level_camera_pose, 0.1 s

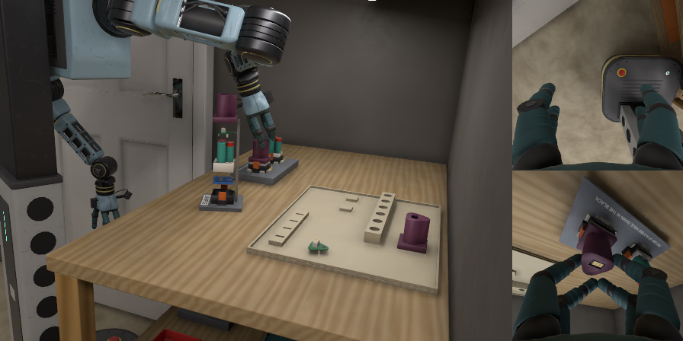R 39 254 1223, 35 93 9, -19 -2 98, 36, tips 19 -26 131, 19 27 131, -19 7 126, -19 -7 126. L -475 636 1428, 0 100 0, 64 0 -77, 112, tips 19 66 131, 19 -66 131, -19 -66 131, -19 66 131. Base. Camera 1224, 1 27 96, 100 -5 0
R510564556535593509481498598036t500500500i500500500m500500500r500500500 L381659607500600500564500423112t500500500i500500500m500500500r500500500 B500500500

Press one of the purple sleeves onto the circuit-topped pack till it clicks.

R510565556535593508480499598021t500515496i500475492m500498499r500502500
